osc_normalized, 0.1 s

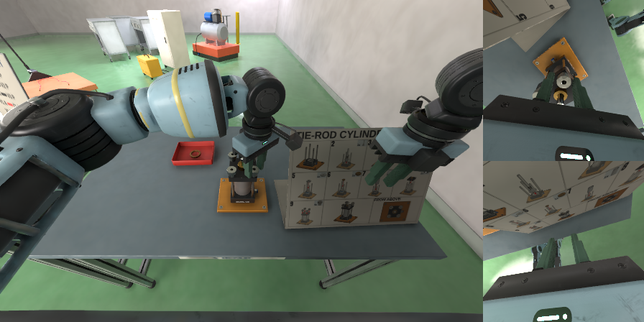R 417 -309 219, 0 1 -100, -9 -100 -1, 30. L 489 -34 175, 0 0 -100, -66 75 0, 35. Base. Head 0 45. Camera 191 0 503, 71 0 -71, 0 -100 0

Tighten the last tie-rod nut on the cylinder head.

[0.000, 0.000, 0.000, 0.000, 0.000, 0.000, 0.45, 0.000, 0.000, 0.000, -0.005, -0.001, 0.159, 0.67, 0.000, 0.000, 0.000, 0.000, 0.000]
